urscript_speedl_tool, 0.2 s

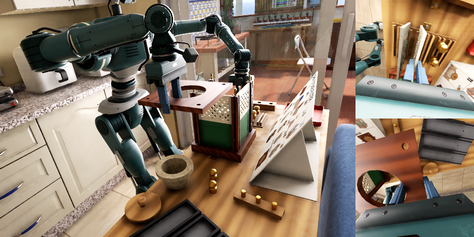R -43 222 554, 0 100 0, -53 0 -85, 44. L 255 435 1049, -9 99 -14, 85 0 -53, 8. Base. Camera 536, -5 43 90, 99 12 0

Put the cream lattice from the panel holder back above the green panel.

speedl(in_tool([0.000, 0.000, 0.000, 0.00, 0.00, 0.00]), a=5) # right
rq_move(176) # right
speedl(in_tool([0.000, 0.000, 0.000, 0.00, 0.00, 0.00]), a=5) # left
rq_move(255) # left
set_base([0.000, 0.000, 0.00])
